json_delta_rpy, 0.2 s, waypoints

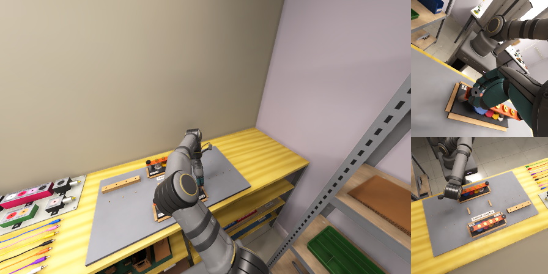R 411 -30 98, 0 0 -100, -95 30 0, 17, tips 14 23 104, 20 53 105, 5 52 106. Base. Camera 20 122 625, 76 -35 -55, -42 -91 0

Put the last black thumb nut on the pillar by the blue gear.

{"arm": {"position": {"x": -0.5, "y": 0.5, "z": -2.0}, "rotation": {"roll": 0.0, "pitch": 0.1, "yaw": -1.5}, "grip": 0.03, "thumb": {"thumb_x": 1.7, "thumb_y": 9.3, "thumb_z": -2.2}, "index": {"index_x": -0.9, "index_y": -4.5, "index_z": -1.2}, "middle": {"middle_x": 0.0, "middle_y": -5.9, "middle_z": -3.0}}}
